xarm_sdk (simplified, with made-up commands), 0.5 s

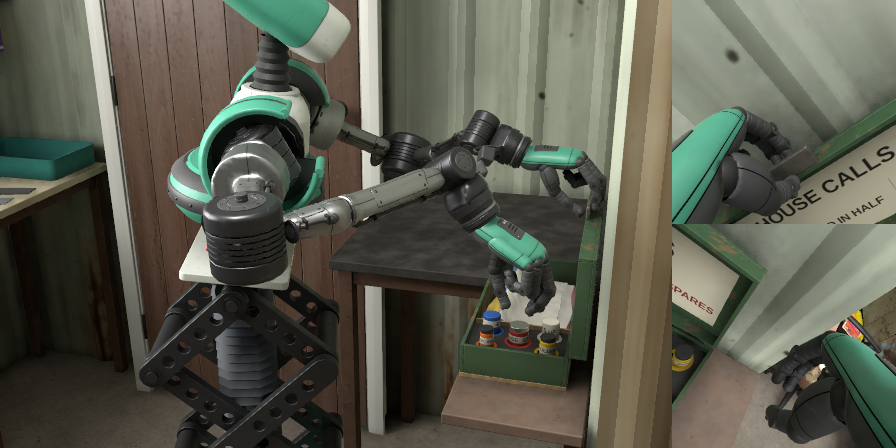R 425 -343 968, 0 0 -100, 93 -38 0, 22, tips 15 29 124, 24 65 126, 7 65 126, -10 40 66, -21 39 59. L 586 -97 1027, 48 -17 -86, -81 29 -50, 12, tips 15 -35 123, 23 -62 125, 7 -61 125, -10 -41 64, -21 -39 58. Base. Camera 188 -1410 1487, -2 94 -34, 100 1 -3
right.set_servo_cartesian([425.0, -342.9, 967.8, -179.9, -0.2, 67.9])
right.set_gripper_position(191)
right.move_thumb(15.1, 28.5, 124.4)
right.move_index(23.8, 65.2, 125.6)
right.move_middle(6.5, 65.1, 125.6)
right.move_ring(-9.8, 40.3, 66.0)
right.move_little(-21.3, 38.7, 59.4)
left.set_servo_cartesian([586.1, -96.8, 1027.1, -149.7, 0.2, -109.6])
left.set_gripper_position(106)
left.move_thumb(15.4, -34.5, 123.5)
left.move_index(23.0, -62.4, 124.9)
left.move_middle(6.7, -60.6, 124.9)
left.move_ring(-9.8, -40.5, 63.9)
left.move_little(-21.3, -39.3, 57.8)
base.move(0.0, 0.0, 0.0)

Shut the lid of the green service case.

right.set_servo_cartesian([424.9, -342.8, 967.9, -179.9, -0.2, 67.9])
right.move_thumb(15.5, 28.6, 124.2)
right.move_index(24.3, 65.6, 125.7)
right.move_middle(6.5, 65.3, 125.7)
right.move_ring(-9.9, 40.3, 66.1)
right.move_little(-20.8, 38.9, 59.2)
left.set_servo_cartesian([573.1, -91.6, 1028.0, -149.7, 0.2, -109.6])
left.set_gripper_position(55)
left.move_thumb(15.3, -37.2, 123.0)
left.move_index(23.5, -60.7, 124.9)
left.move_middle(5.7, -58.1, 123.9)
left.move_ring(-9.7, -41.4, 59.3)
left.move_little(-20.8, -40.1, 54.3)
